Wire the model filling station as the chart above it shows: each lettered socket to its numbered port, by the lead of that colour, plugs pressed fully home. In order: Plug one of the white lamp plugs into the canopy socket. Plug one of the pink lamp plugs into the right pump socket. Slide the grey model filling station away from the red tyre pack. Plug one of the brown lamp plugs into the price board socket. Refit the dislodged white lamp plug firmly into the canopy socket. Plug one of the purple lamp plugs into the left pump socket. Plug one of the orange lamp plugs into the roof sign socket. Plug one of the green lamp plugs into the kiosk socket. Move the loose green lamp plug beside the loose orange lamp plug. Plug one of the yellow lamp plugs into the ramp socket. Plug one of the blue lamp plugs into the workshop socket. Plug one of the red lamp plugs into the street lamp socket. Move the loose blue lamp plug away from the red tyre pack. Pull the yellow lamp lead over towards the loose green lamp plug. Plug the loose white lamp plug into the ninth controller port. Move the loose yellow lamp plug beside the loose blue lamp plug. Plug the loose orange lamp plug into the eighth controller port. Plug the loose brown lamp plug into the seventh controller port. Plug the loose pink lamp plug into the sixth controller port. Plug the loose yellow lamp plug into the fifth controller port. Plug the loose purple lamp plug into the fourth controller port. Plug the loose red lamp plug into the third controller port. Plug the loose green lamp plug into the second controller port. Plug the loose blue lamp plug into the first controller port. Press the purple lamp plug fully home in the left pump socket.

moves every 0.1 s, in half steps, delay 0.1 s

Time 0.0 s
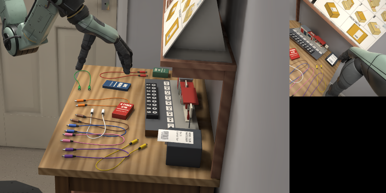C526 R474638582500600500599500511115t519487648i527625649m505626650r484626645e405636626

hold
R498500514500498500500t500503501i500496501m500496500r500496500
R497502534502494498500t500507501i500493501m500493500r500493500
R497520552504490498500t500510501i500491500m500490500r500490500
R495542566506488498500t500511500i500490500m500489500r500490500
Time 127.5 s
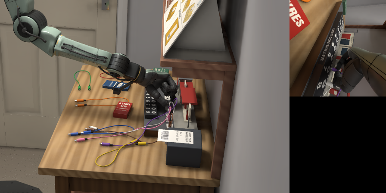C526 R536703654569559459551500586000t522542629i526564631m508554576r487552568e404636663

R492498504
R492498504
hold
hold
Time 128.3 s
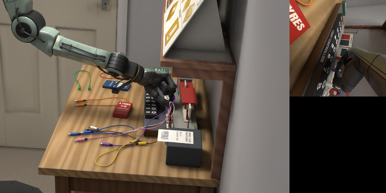C526 R535702655569559459551500586000t523541629i526564631m508554576r487552568e402637663

R490500504
Rt502505498i500494497
hold
hold
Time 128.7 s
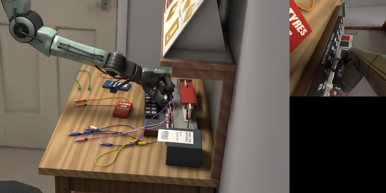C526 R533702656569559459551500586000t523541630i525565631m508554576r487552568e400637664

Ri501494496
hold
R500500502t501511495i502490493m500500501r500499501
Rt502517491i504484489m500499502r500499502
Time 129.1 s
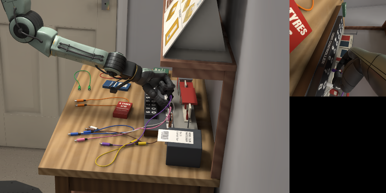C526 R533702656569559459551500586000t523541630i525564631m508554576r487552568e400637664

R500502500t503522488i505480486m500500501r500500501
R500504500r500501499
Rt503523487i505479485m500501499
R500506502
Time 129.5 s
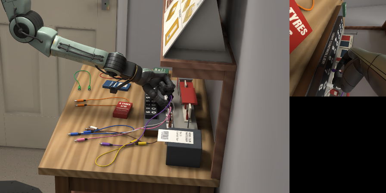C526 R533702656569559459551500586000t523541630i525564631m508554577r487552568e400637664

Rm500500499
R498506500
R498506500
hold
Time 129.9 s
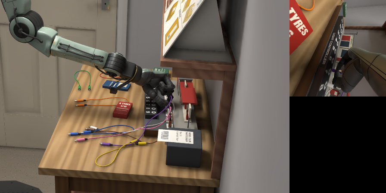C526 R533703656570559459551500586000t523541630i525564631m508554576r487552568e400637664

hold
R498506502
R498508502
R498512502
R496516502
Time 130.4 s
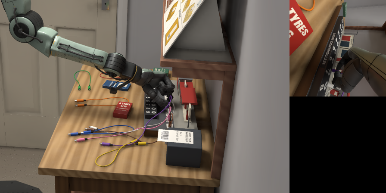C526 R533703656570559459551500586000t523541630i525564631m508554576r487552568e400637664

R496518502
R496520502
R496520502
R496518502
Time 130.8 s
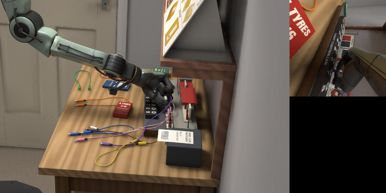C526 R533704656570559459551500586000t522541630i525564631m508554576r487552568e401637664

hold
hold
hold
R498506500500498500500t502512494i502489493
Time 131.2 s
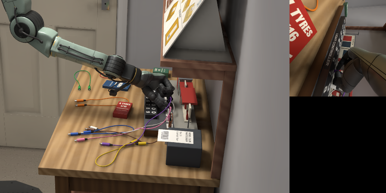C526 R533705656570559459551500586000t522541630i525564632m508554576r487552568e401637664

R500500500t500501500i500499500
R500500500500500500500t500499500i500501500
hold
R496494502t500498500i500501500
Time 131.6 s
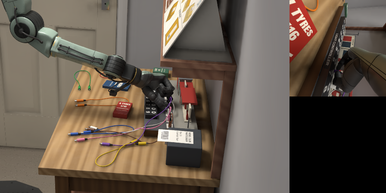C526 R533705656570559459550500587000t522541630i525565632m508554576r487552568e401637664

R492486504t500498500i500502500
R486482508t500495500i499506500m500499502r500499502
R482478510t501493499i499510499m500499507r500498506
R478472512t501492500i499512499m500498509r500497508
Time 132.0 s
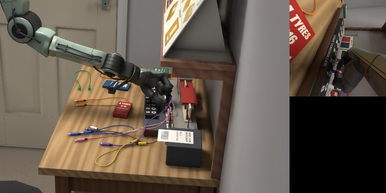C526 R531702657570559459550500587005t522537630i524569632m508553577r487551569e396639665

R472470517500500502500t500491500i498512499m500499509r500498508
R454472521506496510500t500492501i499509499m500500506r500499506
R434478521510490522500t500496500m500501504
R424486519513486532500t500499499i500502500
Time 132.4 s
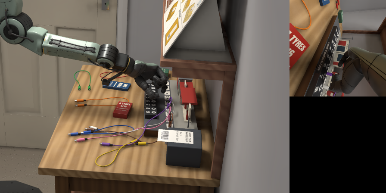C526 R522696662567564463548500588022t522527630i523583630m508552588r487548578e387641666

R424492517515486538500t500502499r500500501
R424496515517484542500
R422500517515482546500t500501500
R420504519513480550500
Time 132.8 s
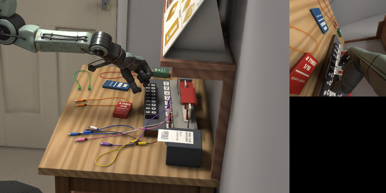C526 R506695666553581476538503592022t522528629i523584630m508553589r487548580e384641666

R416508522513478554500
R410512524511476560500
R404518524509476564500
R400524526505474566500
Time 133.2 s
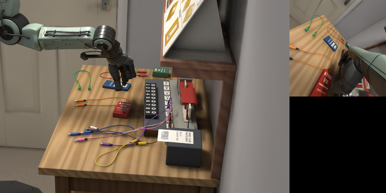C526 R482698671515598490518507598021t522528629i523584630m508553589r487548580e391640664

R404528526501474564500m500500501
R416528524499476558500
R430528519499480544500
R446526513501486530500
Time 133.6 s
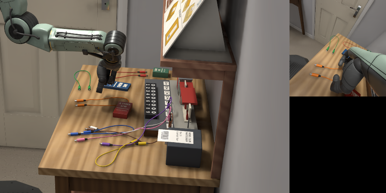C526 R461704676473596489496510599021t522528629i523584630m508553590r487548580e398638665

R466518509500494518500
R484508504
hold
hold
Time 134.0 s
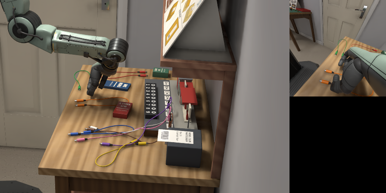C526 R454707678464592487491510599021t522528629i523584630m508553590r487548580e398638665

hold
R488514502t500504500i500497500
R476528502500498500500t500505500i500495500
R470532503
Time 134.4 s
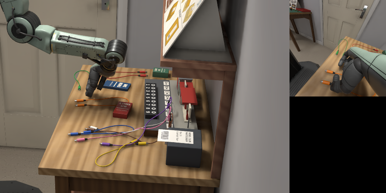C526 R452709678463592488491510599019t522530629i523583630m508553590r487548580e398638665

R474530502i501495500
R482530500t500501500i501495500
R492528498t500501500i501495500
R498518500t500503500i500495500
